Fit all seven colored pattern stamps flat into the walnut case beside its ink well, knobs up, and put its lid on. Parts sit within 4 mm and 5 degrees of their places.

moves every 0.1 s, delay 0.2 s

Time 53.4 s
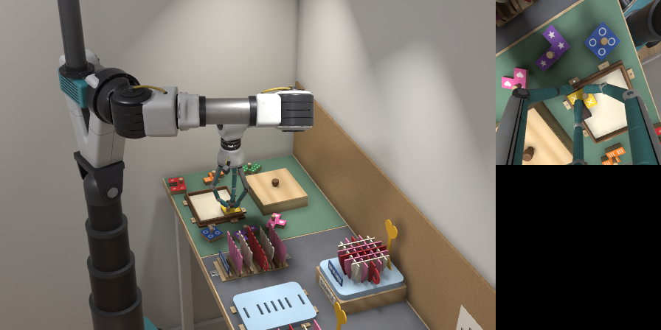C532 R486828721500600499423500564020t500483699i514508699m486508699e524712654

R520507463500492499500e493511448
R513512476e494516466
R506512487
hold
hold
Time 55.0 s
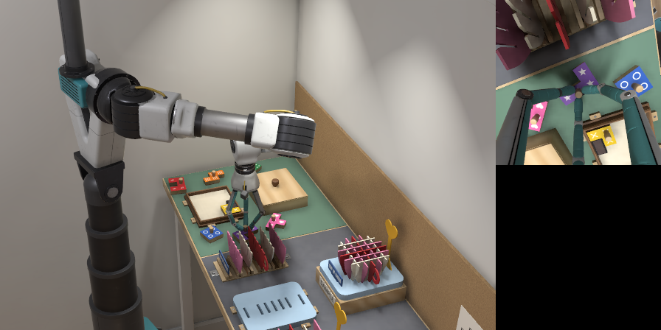C532 R496836703500600500415500553014t500487699i512507699m489507699e522717632

Rt500508496i488493494m511493495
R498499501t500508497i489494495
hold
R498497501500499500500i489494496m511494496
R498487500t500508497
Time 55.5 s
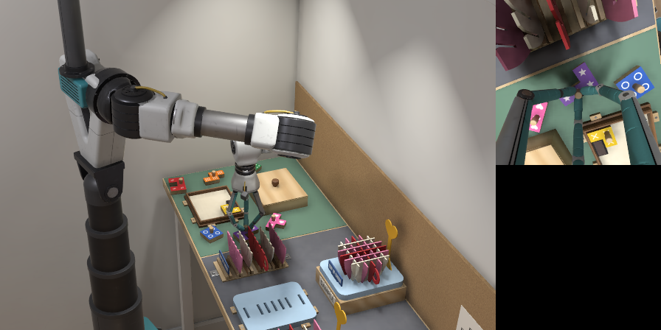C532 R496837703500600500415500553008t500490698i509505699m491505699e522717632

R497475501500496500500t500509497i489493495m512494495
R494465503500485500500i488493495e499481494
R490462506500473500500
R487467509499461500500
R485475511499455500500
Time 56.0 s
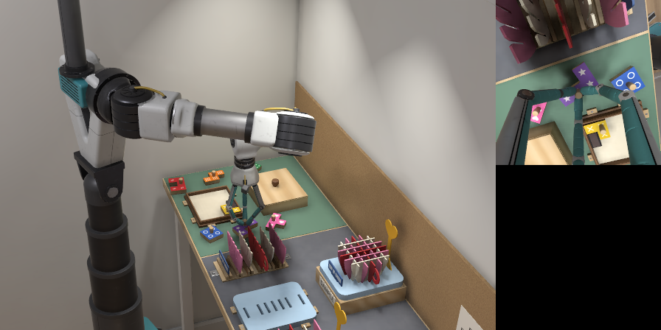C532 R496832703500600501413500549008t500490698i509505699m491505699e522714631

R483483511499452500500
R484488512500451500500
R483492511500451500500
R483494511500451500500
R483496511500451500500
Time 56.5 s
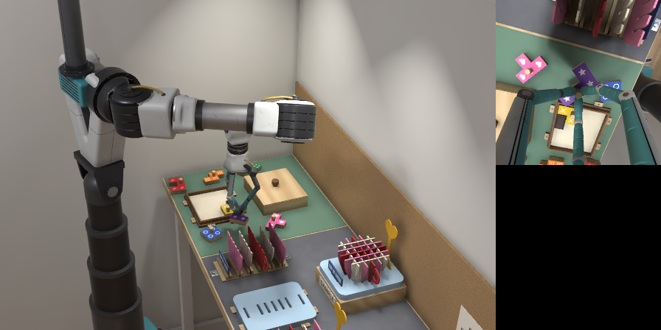C532 R490822707500600500401500488008t500490698i509505699m491505699e523709635

R483498511500450500500
R483498511500450500500e501487522
R483499511500450500500e501486524
R483499511500451500500e500487525
R483499511500451500500e500491521
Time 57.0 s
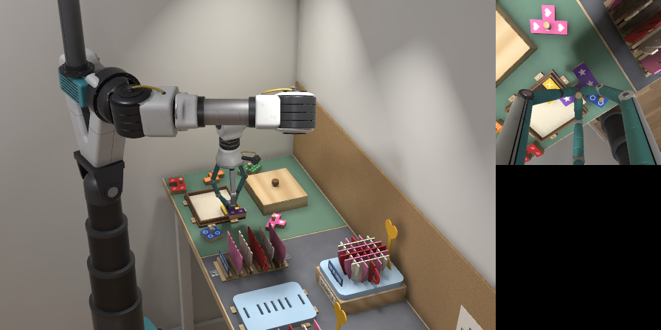C532 R484821711500600500429500429008t500490698i509505699m491505699e524707643

R483499511500451500500e499493522
R483499511500450500500e499494521
R483499511500450500500e498494522
R483499511500450500500
R483500511500450500500
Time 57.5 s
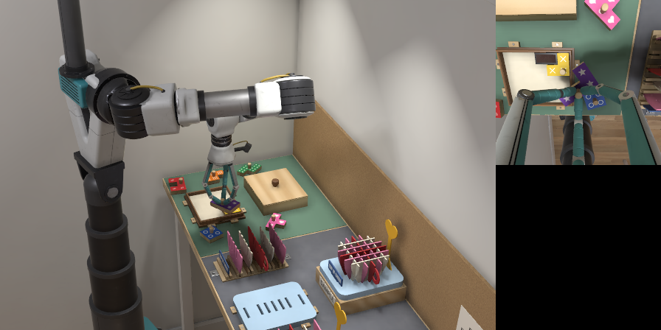C532 R479821715500600500481500402008t500490698i509505699m491505699e524703654

R483503511500451500500
R484508510501453500500e497500521
R485514509501456500500
R489520507500467500500
R492524505500478500500e499521511
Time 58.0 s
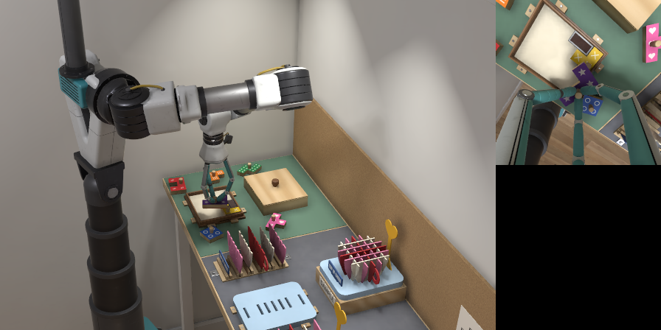C532 R472823720500600500551500414008t500490698i509505699m491505699e522702664

R495519503e501521503
R497512501e501515499
hold
hold
hold
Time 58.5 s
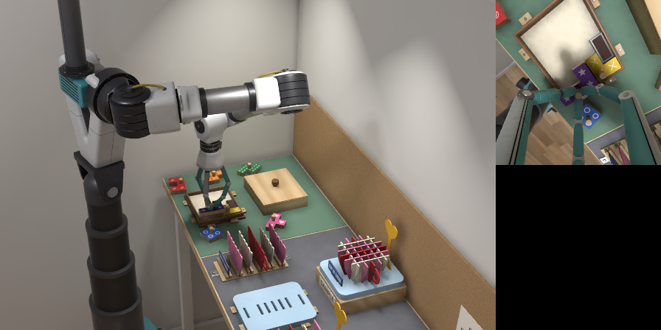C532 R470830721500600500571500429008t500490698i509505699m491505699e522707670

hold
R499499500
R500501500500501500500
R500503500
R500505500
R499505500500501500500
R498506500
